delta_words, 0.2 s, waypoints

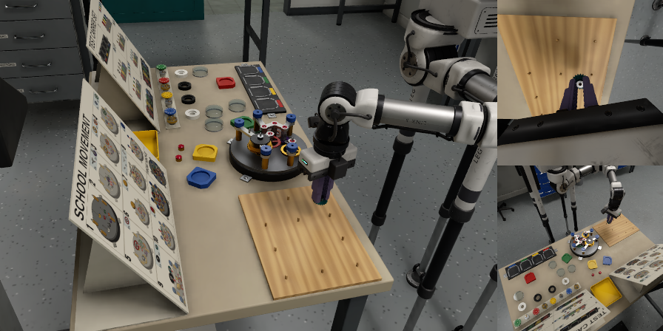R 182 630 729, 0 100 1, 88 0 48, 12. Base. Camera 702, 3 61 79, 100 -4 0

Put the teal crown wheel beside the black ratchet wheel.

R left 30 up 16 away 48 tipaway 0 close 12 B500500500
